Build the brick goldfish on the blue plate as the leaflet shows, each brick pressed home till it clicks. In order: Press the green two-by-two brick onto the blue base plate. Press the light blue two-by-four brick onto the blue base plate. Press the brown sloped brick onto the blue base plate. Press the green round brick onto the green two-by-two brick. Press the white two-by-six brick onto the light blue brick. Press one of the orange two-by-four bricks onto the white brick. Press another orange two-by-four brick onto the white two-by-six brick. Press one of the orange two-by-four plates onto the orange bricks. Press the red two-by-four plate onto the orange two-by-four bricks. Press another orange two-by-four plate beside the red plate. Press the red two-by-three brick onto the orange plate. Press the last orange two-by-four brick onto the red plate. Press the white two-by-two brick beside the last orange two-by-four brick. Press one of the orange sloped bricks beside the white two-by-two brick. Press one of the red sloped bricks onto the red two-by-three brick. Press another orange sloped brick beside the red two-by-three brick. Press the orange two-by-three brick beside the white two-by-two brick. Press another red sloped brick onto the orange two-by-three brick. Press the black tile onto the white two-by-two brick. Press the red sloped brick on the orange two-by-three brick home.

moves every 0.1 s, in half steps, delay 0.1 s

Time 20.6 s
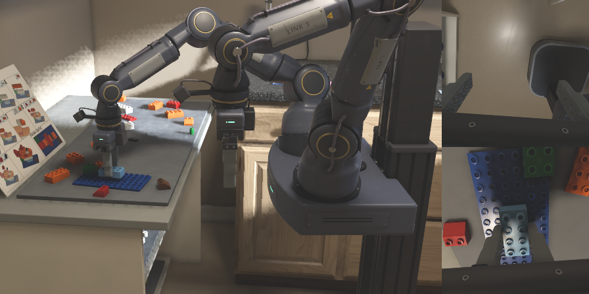C520 R427649601500600500521500598031e487555636 L506601488500600500497500600110e578518506

R503510503
R503512503
R502510501
R502506501
hold
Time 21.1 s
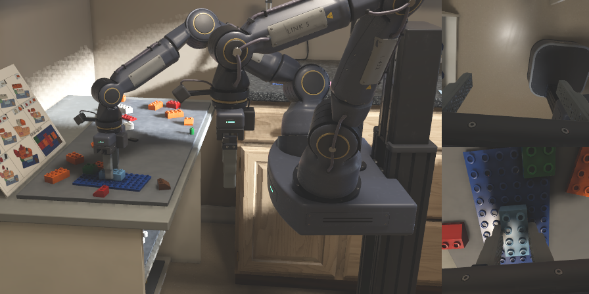C520 R427651601500600500521500598031e487556636 L506601488500600500497500600110e578518506

hold
hold
R503504499
hold
hold
R501504498
R501504496
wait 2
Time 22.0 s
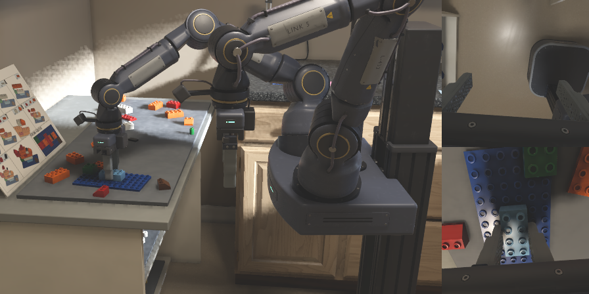C520 R427651601500600500521500598031e487556636 L506601489500600500497500600110e578518506

R503506499
R503512499
R505516497
R505522497
R505526497
R505528497
R505526497
